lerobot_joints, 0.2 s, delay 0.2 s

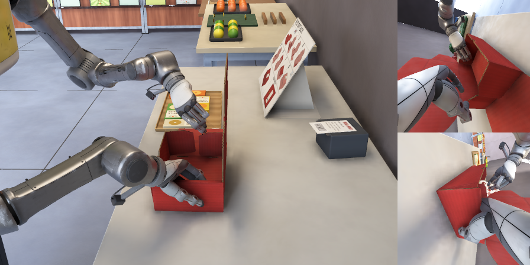R joints 10 30 -36 111 31 -44 -59, 596 -135 35, 70 -3 -72, 5 100 0, 4, tips 19 50 132, 23 70 134, 6 70 133, -11 71 131. L joints 14 32 -33 117 38 -49 -51, 601 121 102, 65 -5 -75, -6 99 -13, 12, tips 16 -30 122, 18 -71 123, 7 -47 74, -11 -45 66. Torso joints 810. Base. Camera 653 -1010 627, -6 90 -43, 100 5 -3
{"right_j1.pos": 10.1, "right_j2.pos": 29.7, "right_j3.pos": -35.7, "right_j4.pos": 110.7, "right_j5.pos": 30.6, "right_j6.pos": -43.9, "right_j7.pos": -58.6, "right_grip.pos": 3, "right_thumb_x.pos": 18.7, "right_thumb_y.pos": 50.3, "right_thumb_z.pos": 131.9, "right_index_x.pos": 23.5, "right_index_y.pos": 69.9, "right_index_z.pos": 133.6, "right_middle_x.pos": 6.3, "right_middle_y.pos": 70.4, "right_middle_z.pos": 132.9, "right_ring_x.pos": -10.7, "right_ring_y.pos": 71.1, "right_ring_z.pos": 131.1, "left_j1.pos": 13.9, "left_j2.pos": 31.8, "left_j3.pos": -32.7, "left_j4.pos": 117.3, "left_j5.pos": 37.7, "left_j6.pos": -49.2, "left_j7.pos": -51.2, "left_grip.pos": 12, "left_thumb_x.pos": 16.4, "left_thumb_y.pos": -30.3, "left_thumb_z.pos": 121.9, "left_index_x.pos": 17.8, "left_index_y.pos": -71.2, "left_index_z.pos": 123.0, "left_middle_x.pos": 7.3, "left_middle_y.pos": -46.7, "left_middle_z.pos": 74.0, "left_ring_x.pos": -10.7, "left_ring_y.pos": -45.1, "left_ring_z.pos": 65.6, "t1.pos": 809.9, "forward.pos": 0.0, "left.pos": 0.0, "turn_left.pos": 0.0}

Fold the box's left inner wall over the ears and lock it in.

{"right_j1.pos": 9.6, "right_j2.pos": 30.3, "right_j3.pos": -36.1, "right_j4.pos": 109.9, "right_j5.pos": 31.5, "right_j6.pos": -41.7, "right_j7.pos": -60.2, "right_grip.pos": 0, "right_thumb_x.pos": 22.8, "right_thumb_y.pos": 82.0, "right_thumb_z.pos": 112.6, "right_index_x.pos": 22.5, "right_index_y.pos": 56.7, "right_index_z.pos": 128.6, "right_middle_x.pos": 5.9, "right_middle_y.pos": 65.3, "right_middle_z.pos": 131.5, "right_ring_x.pos": -11.8, "right_ring_y.pos": 71.1, "right_ring_z.pos": 131.1, "left_j1.pos": 22.7, "left_j2.pos": 37.0, "left_j3.pos": -30.3, "left_j4.pos": 116.7, "left_j5.pos": 56.1, "left_j6.pos": -63.8, "left_j7.pos": -43.6, "left_grip.pos": 27, "left_thumb_x.pos": 14.9, "left_thumb_y.pos": -20.4, "left_thumb_z.pos": 121.9, "left_index_x.pos": 16.5, "left_index_y.pos": -81.0, "left_index_z.pos": 123.2, "left_middle_x.pos": 7.0, "left_middle_y.pos": -47.3, "left_middle_z.pos": 80.2, "left_ring_x.pos": -10.7, "left_ring_y.pos": -43.5, "left_ring_z.pos": 71.0, "t1.pos": 809.2, "forward.pos": 0.0, "left.pos": 0.0, "turn_left.pos": 0.0}
